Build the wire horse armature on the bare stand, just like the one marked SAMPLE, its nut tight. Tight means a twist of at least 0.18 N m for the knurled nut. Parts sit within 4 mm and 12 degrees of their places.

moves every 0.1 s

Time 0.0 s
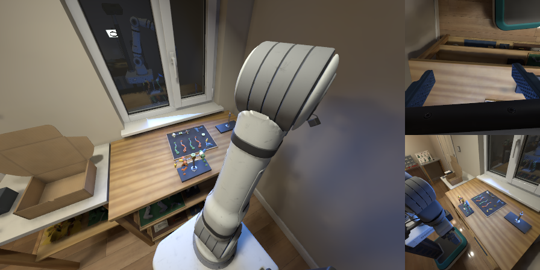C543 R581607360499600500418499443110e524519295 E465542

R500500500500500500460
R498500502500499500460
R494500504500498500460
R483499513500494500460
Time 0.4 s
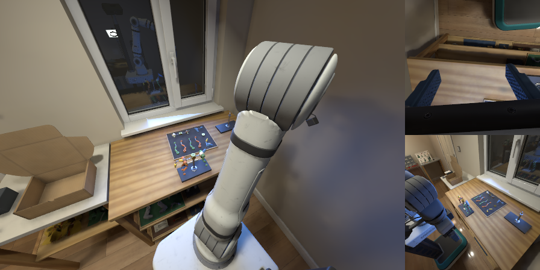C543 R579607362499600500419499441088e523519295 E465542

R467499523500489500460
R449500532500484500460
R434500536500480500466
R424500534500477500500
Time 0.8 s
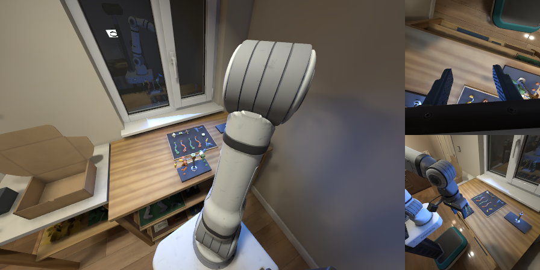C543 R556607375500600499437499422052e519519297 E465542

R419500529501476501500
R416500522501476501500
R415499515500476501500
R415499507500476501500
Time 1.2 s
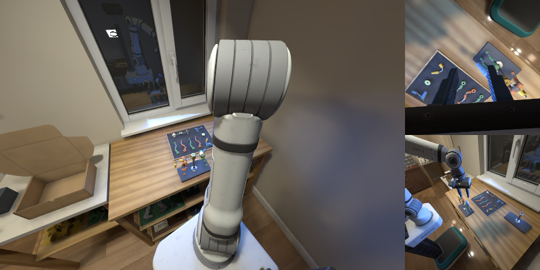C543 R520607384501600499469499405040e512518297 E465542

R415500500500476501500
R415500491500476501500
R416500484500476501500
R419500477500476501500
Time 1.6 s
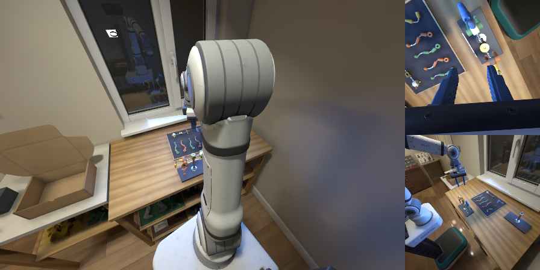C543 R483607379501600500505499400040e506518296 E465542

R422500471500476501500
R425500464500476502500
R428500458500476502500
R433500451500477501500
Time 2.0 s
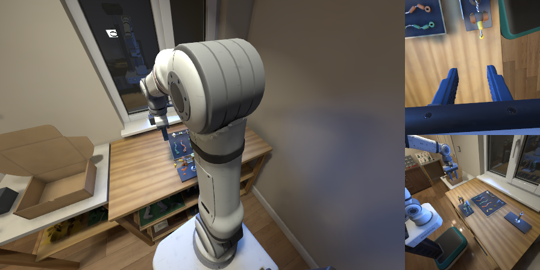C543 R451607363501600500540500408040e501518292 E465542

R437500446500476501500
R443500441499476501500
R449499438499477501500
R458500441499479501500
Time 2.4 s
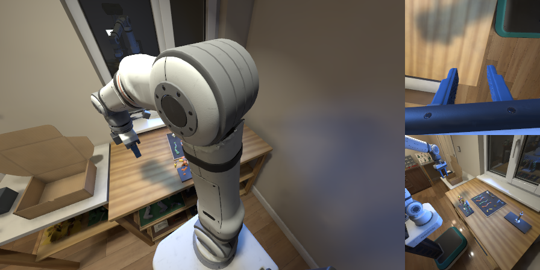C543 R428607338501600501569500427040e498517287 E465542

R468500449499482501500
R480500464499487501500
R490500480499493501500
R496500491
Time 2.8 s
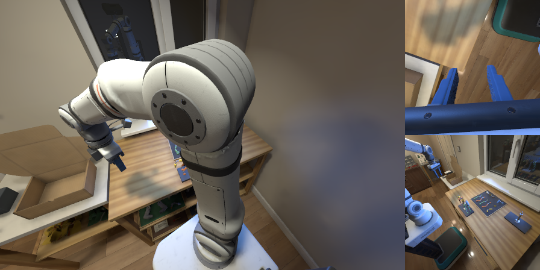C543 R420607324500600500580500439040e498517285 E465542

hold
R500500500500500500500
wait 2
B500500498
B500500493
B500500484
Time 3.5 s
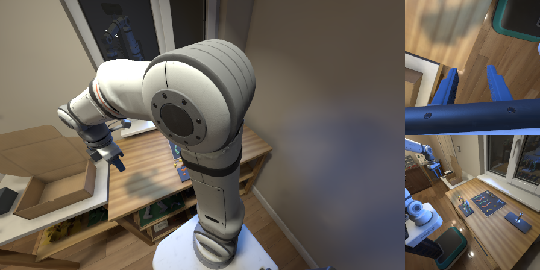C543 R420607324500600500580500439040e498517285 E465542

B500500474
B500500463
B500500453
R501500501 B500500444
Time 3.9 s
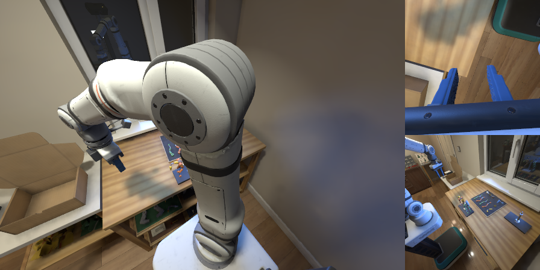C543 R420607324500600500580500439040e497517284 E465542

B500500435
B499499425
B499499416
R500500500 B499498408
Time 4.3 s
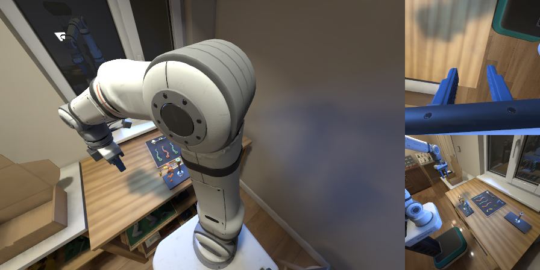C543 R420607324500600500580500439040e497517285 E465542

B500498402
B499498395
B499498391
B500496389
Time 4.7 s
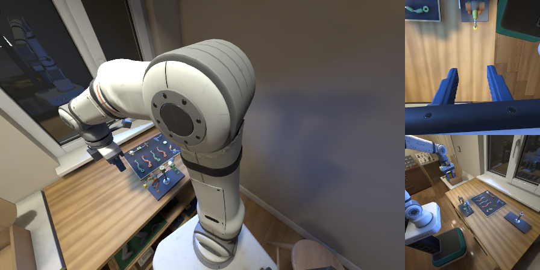C543 R420607325500600500580500439040e497517285 E465542

R501500503 B500496383
B500497377
B501494376
B500494376
